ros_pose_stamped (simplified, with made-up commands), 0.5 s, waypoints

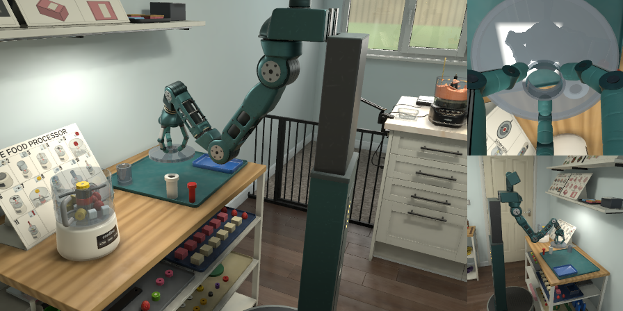R 513 -98 170, 0 0 -100, -72 69 0, 42, tips 0 -30 151, 24 14 151, -26 15 152. Base. Camera -258 1192 699, 35 -87 -35, -93 -38 2
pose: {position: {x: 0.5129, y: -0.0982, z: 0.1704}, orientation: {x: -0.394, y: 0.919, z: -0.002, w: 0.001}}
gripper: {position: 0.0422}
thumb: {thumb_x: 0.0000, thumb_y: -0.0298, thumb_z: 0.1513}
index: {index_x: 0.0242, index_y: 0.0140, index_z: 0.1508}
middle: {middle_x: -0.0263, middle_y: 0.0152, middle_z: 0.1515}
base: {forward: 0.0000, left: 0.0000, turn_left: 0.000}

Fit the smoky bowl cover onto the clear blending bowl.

pose: {position: {x: 0.5545, y: 0.0687, z: 0.2534}, orientation: {x: -0.558, y: 0.830, z: 0.001, w: 0.002}}
gripper: {position: 0.0280}
thumb: {thumb_x: 0.0000, thumb_y: 0.0009, thumb_z: 0.1351}
index: {index_x: -0.0105, index_y: -0.0058, index_z: 0.1272}
middle: {middle_x: 0.0120, middle_y: -0.0064, middle_z: 0.1253}
